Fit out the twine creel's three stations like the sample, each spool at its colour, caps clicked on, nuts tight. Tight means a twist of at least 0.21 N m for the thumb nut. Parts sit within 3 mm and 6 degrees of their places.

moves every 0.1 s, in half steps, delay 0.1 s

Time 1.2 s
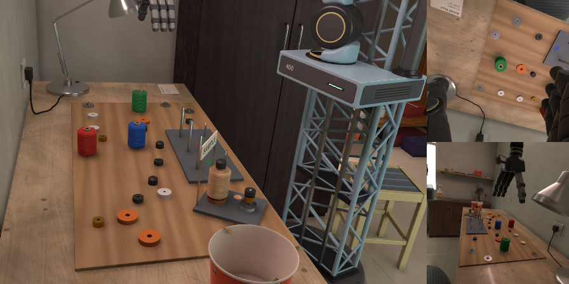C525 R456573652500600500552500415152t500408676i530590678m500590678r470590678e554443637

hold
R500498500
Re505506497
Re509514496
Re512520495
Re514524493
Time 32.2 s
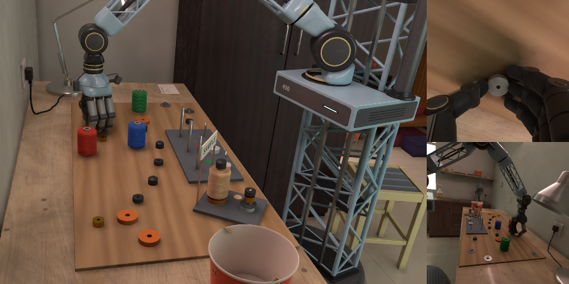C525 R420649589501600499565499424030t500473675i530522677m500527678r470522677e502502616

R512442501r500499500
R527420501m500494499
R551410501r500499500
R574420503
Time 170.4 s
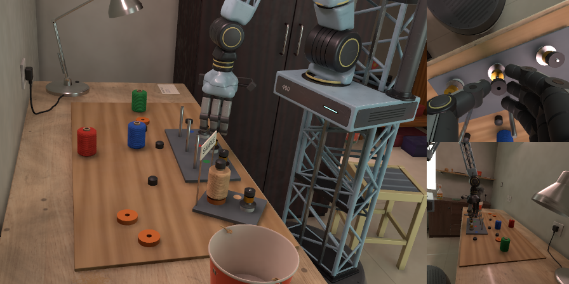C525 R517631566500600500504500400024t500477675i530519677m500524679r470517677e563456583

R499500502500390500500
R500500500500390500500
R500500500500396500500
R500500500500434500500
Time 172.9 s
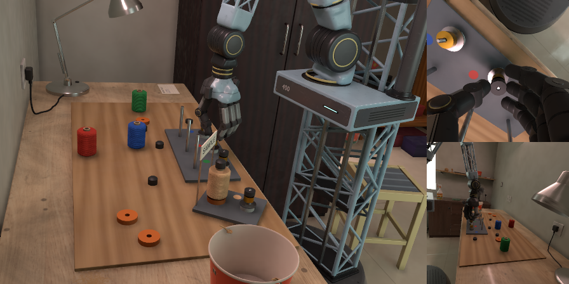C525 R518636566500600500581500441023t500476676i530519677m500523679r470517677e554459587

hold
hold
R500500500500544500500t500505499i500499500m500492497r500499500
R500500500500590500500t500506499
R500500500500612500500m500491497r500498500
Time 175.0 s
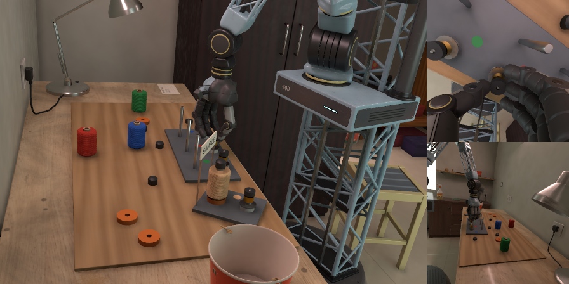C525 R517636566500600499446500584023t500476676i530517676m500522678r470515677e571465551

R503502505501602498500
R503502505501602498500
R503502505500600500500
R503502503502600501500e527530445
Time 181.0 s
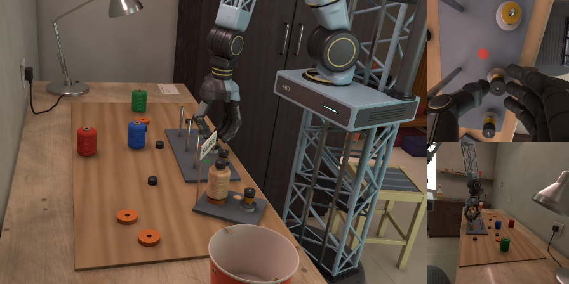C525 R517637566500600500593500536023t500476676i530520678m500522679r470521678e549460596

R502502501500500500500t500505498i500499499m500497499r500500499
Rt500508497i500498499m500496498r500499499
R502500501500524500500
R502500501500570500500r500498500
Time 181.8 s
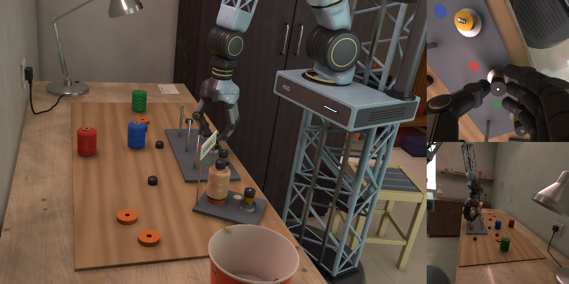C525 R518637566499600500590501456022t500477675i530517677m500522678r470519677e553459588

R500500500498618499500
R500500500500616500500t500507498i500499500
R500500500501614498500m500494498
R500500500500614500500m500493498
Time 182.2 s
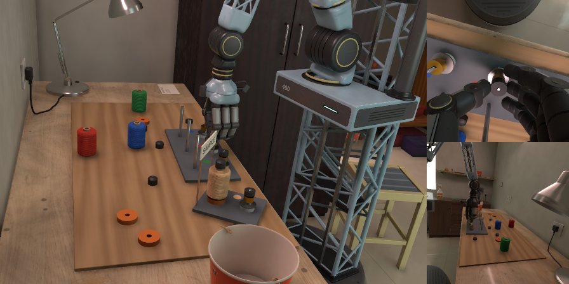C525 R518637566500600500527500404022t500478675i530517677m500523678r470518677e557460580

R500500500500616500500
R500500500500614500500
R500500500500614500500
R500500500500614500500e521508452
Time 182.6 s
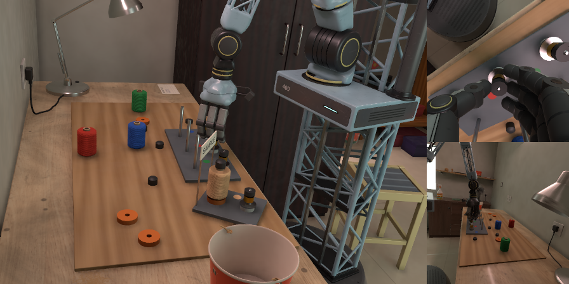C525 R518637566500600500447500415022t500478675i530516677m500523678r470518677e560460573

R499502502500614500500
R498502501500614500500
R498500501501616498500
R499500502501616498500
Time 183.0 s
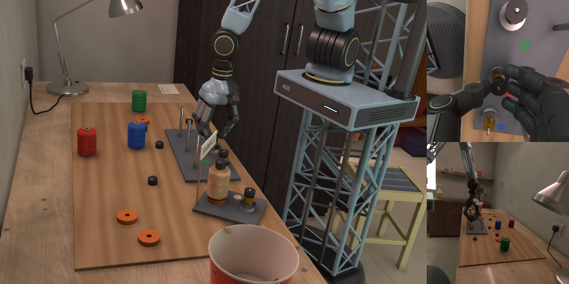C525 R518637566500600500402500482022t500478675i530516677m500523678r470518677e564462563

R499502502500612500500
R499502504502610501500e524516449
R499502504502608501500
R499500502500606500500
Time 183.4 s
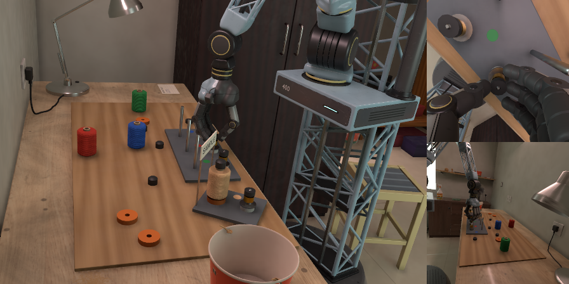C525 R518637566500600500419500558022t500477676i530516677m500522678r470518677e569465553

R501500504500604500500e524522450
R501502504500602500500
R501502502501600498500r500499500
R501502504501600498500e522528448
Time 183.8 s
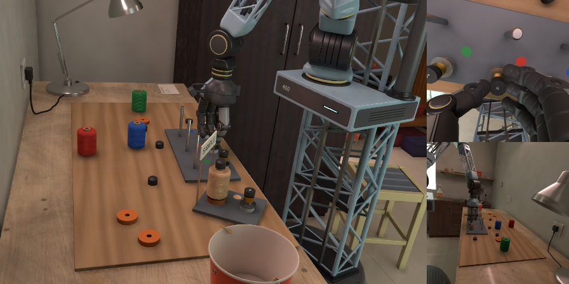C525 R517637566500600499479501598022t500477676i530516677m500522678r470518677e573469544

R501502504500600500500
R503502503502598501500
R503502505500596500500e522532448
R501502504501596498500
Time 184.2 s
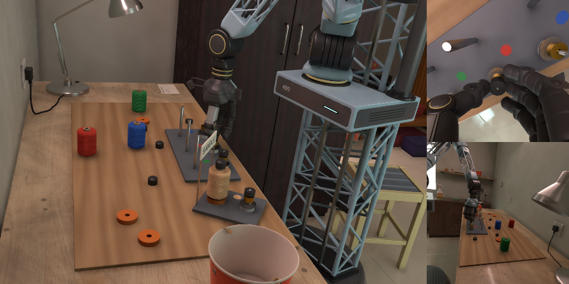C525 R517637566500600499541501591022t500477676i530516677m500522678r470517677e577473536

R503502505501594498500
R503502505501592498500
R503502505502590499500t500503499m500498499
R503502505502592499500t500499500m500501500e520536456
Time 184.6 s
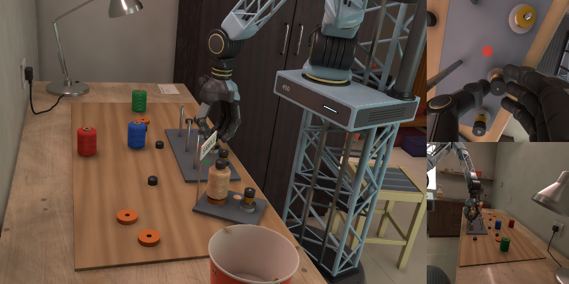C525 R517637566500600499592501538022t500476676i530516677m500522678r470517677e582481524

R503502503500580500500i500501500r500501500
R503502503500548500500t500499500
Rt500499500i500502500m500501500r500502500
Rt500498500i500503500m500502500r500503500
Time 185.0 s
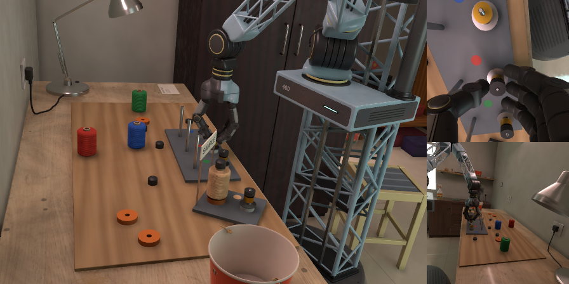C525 R517637566499600500600501501025t500474676i530517677m500523678r470518677e585485520

Rt500497500i500504500m500503500r500504500
R501500502t500497500
hold
R501500502t500500499i500503501r500503501
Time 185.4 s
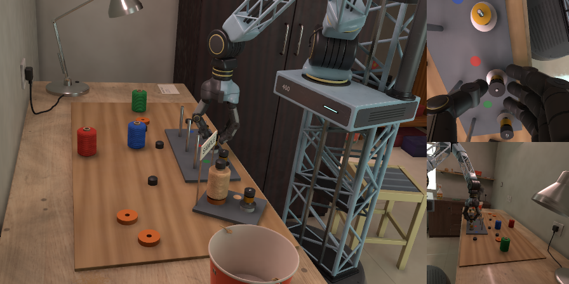C525 R518637566499600500600501502031t500471676i530521677m500526678r470521677e584485520

Rt500501500i500504501r500503501
Rr500503501
hold
hold
R500494500500498500500
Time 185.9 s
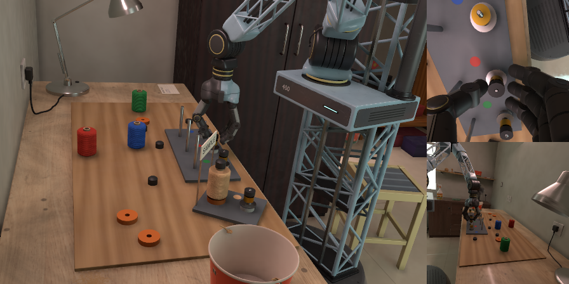C525 R518637566499600500600501502031t500472676i530524678m500526678r470524678e584485520

R500486500500494500500
R502480501500482500500
R502478501500464500500e513478520
R502484501500440500500i500501500
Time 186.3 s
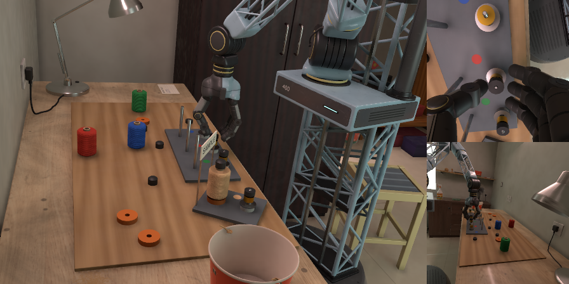C525 R518634566499600500599501515031t500472676i530525678m500526678r470525678e587482523

R502494501500418500500r500501500
R500500500500406500500
R498500501500404500500e477466546
R500498500500404500500
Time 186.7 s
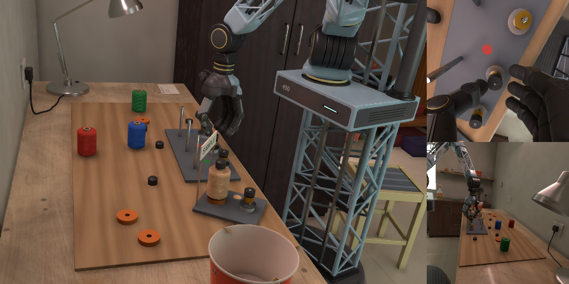C525 R518633567500600500577501564031t500472676i530525678m500526678r470525678e584476530

R500500500500404500500
R500500500500402500500
R500500500500398500500
R500498500500396500500e478474550
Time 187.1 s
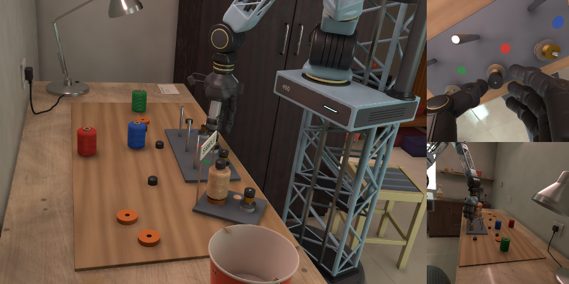C525 R518633566500600500507500600031t500472676i530525678m500526678r470525678e578468544

R500498500500396500500
R500500500500396500500
R500500500500394500500
R499498502500392500500
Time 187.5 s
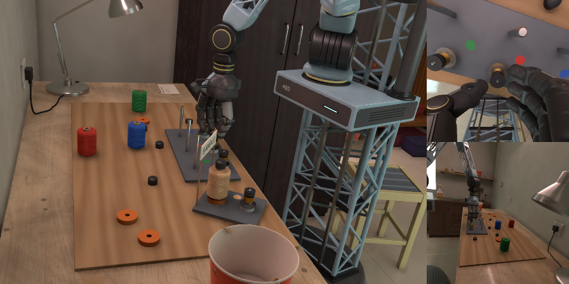C525 R518633567500600500437500577031t500472676i530525678m500526678r470525678e574463554

R500498500500390500500
R500500500500390500500e481488540
R500500500500392500500
R500500500500392500500
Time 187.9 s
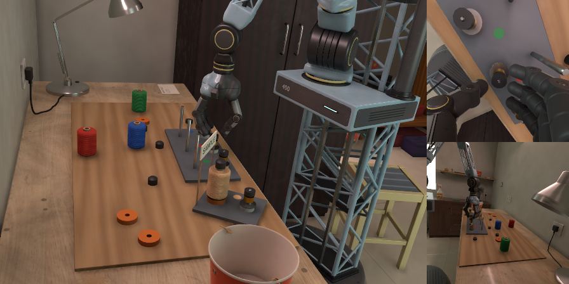C525 R518633567500600500400500509031t500472676i530525678m500526678r470525678e570460563

R500498500500390500500
R500500500500390500500
R500500500500392500500
R500500500501392498500
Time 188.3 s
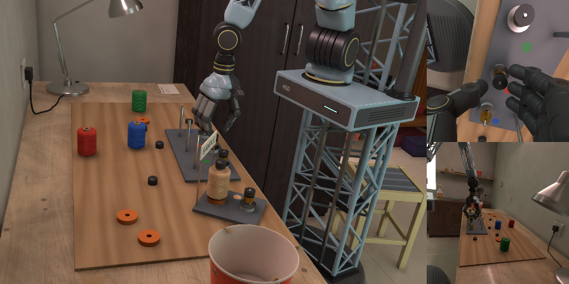C525 R518633566500600500418500443031t500472676i530525678m500526678r470525678e567458570

R498498499500392500500
R498500499500390500500e486496529
R500500500500390500500
R500500500500392500500
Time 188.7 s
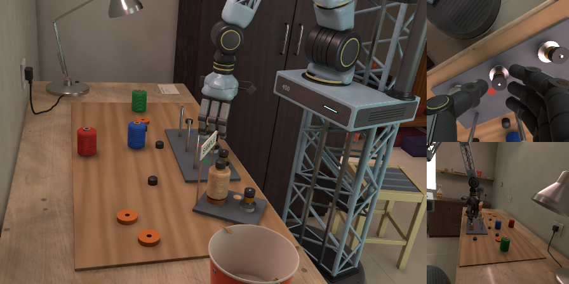C525 R518633567500600500483500401031t500472676i530525678m500526678r470525678e563458578

R499498502500392500500
R501500502500392500500
R500500500500390500500
R500500500500390500500
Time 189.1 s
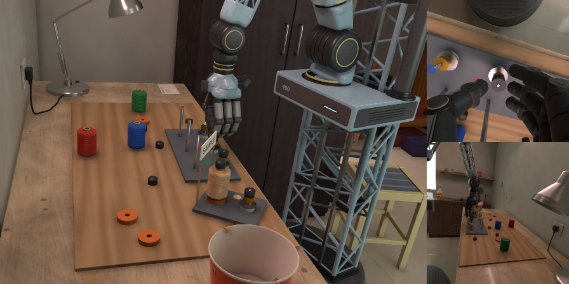C525 R518633567500600500557500418031t500472676i530525678m500526678r470525678e560457585

R500500500500392500500
R500500500500392500500e486500527
R500500500500392500500
R500502500500396500500
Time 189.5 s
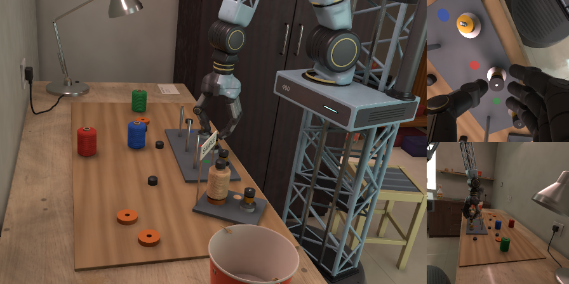C525 R518633566500600500600500493031t500472676i530525678m500526678r470525678e556457593

R498512499500418500500
R496524499500448500500t500502500i500498500m500497500r500498500
R499524498500476500500t500506500i500495500m500494500r500495500
R500514500
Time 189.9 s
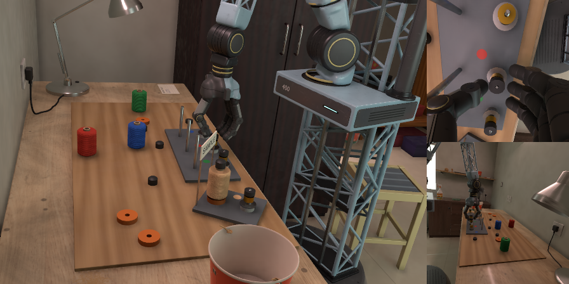C525 R518637566500600500594500535027t500474676i530524678m500524678r470524678e550460595

Rt500506500i500495500m500495500r500495500
R501502502500500500500t500502499i500500499m500499499r500500499
Rt500505497i500500499m500497498r500500499
R502502501t500508497i500499499m500496498r500499499
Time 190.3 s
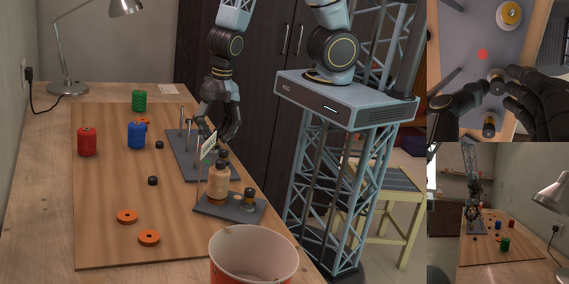C525 R518637566500600500593500536023t500475676i530521677m500522678r470521677e550460595

R502502501500508500500
R502500501500546500500
R501500502500590500500m500495499
R502500501500612500500i500499500r500499500
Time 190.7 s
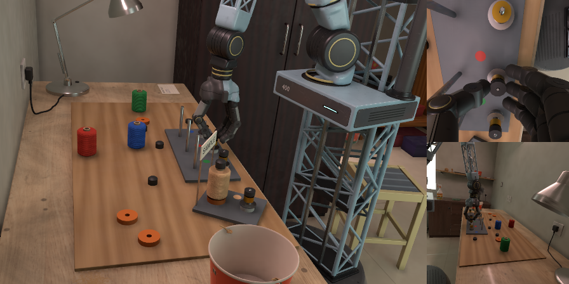C525 R517637566500600500600500506022t500477676i530519677m500522678r470520677e551460592

R502500501500618500500
R502500501500618500500i500499500m500494499r500499500
R502500501500616500500i500499500r500499500
R502500501500616500500m500493498
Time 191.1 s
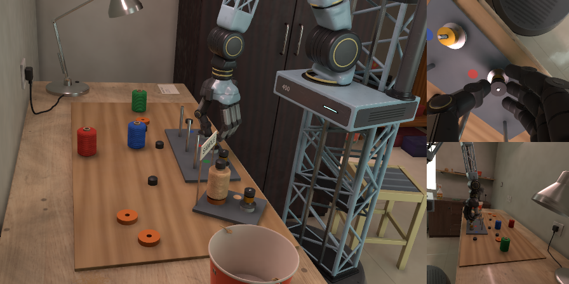C525 R518637566500600500572500430022t500477675i530519677m500523678r470519677e555459584

R499502502500616500500i500499500r500499500
R500502500500616500500
R500500500500614500500e520502458
R500500500500614500500
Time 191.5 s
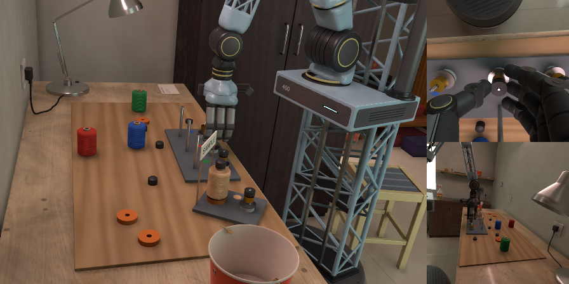C525 R518637566500600500496500400022t500478675i530518677m500523678r470518677e558460577

R499502502500614500500
R499502502500614500500
R499500502500614500500
R499500502500614500500m500491498e523510452
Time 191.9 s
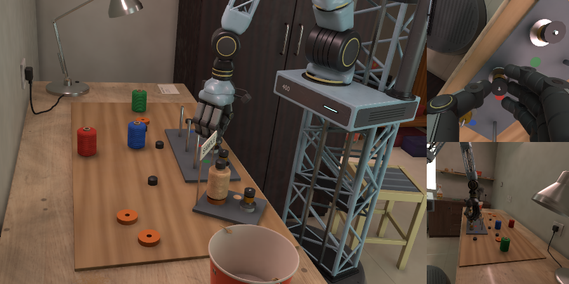C525 R518637566500600500424500435022t500479675i530518677m500524678r470518677e561461569

R499500502500614500500
R499500502500614500500
R499502502500614500500
R499502502500614500500
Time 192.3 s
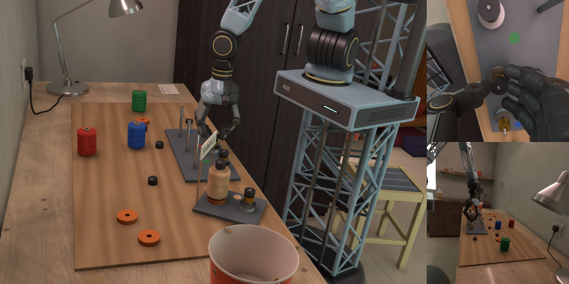C525 R518637566500600500401500512022t500478675i530518677m500523679r470518677e566463560

R499502502501612498500
R499502502501608498500e525520445
R499502504502604501500
R501502502502602501500
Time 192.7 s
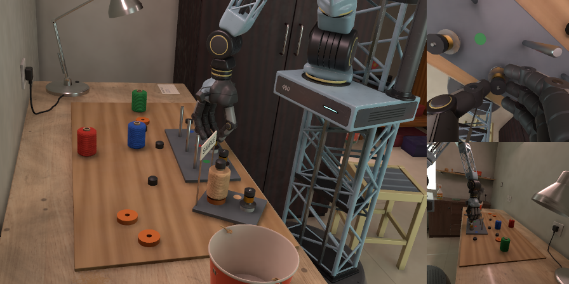C525 R518637566500600500438501579022t500477676i530518677m500521678r470518677e571467549

R501502504500600500500
R501502504500600500500e522524450
R501502504500600500500
R501502502502600499500t500509497i500499500m500495498r500499500
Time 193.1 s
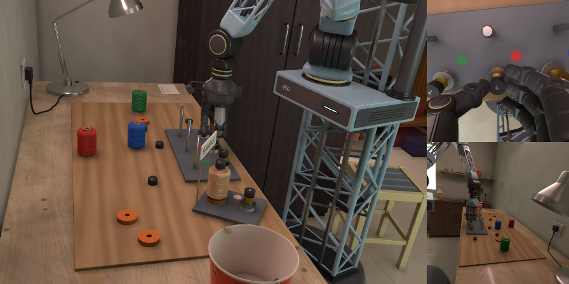C525 R518637566500600499506501600022t500476676i530518677m500521678r470518677e575471540

R501502504501598498500
R501502504500596500500e522532450
R501502504500594500500m500494498
R503502505502592499500
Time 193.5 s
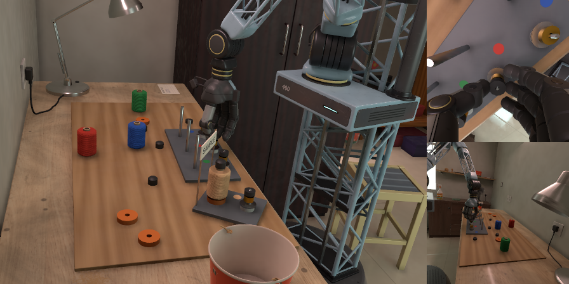C525 R517637566500600499563501578022t500476676i530517677m500521678r470517677e578476532

R503502505502592499500t500505499m500496499
R503502505500592500500t500501500m500499500e520534458
R503502505500590500500t500499500i500501500m500501500r500501500
R502502507501564498500
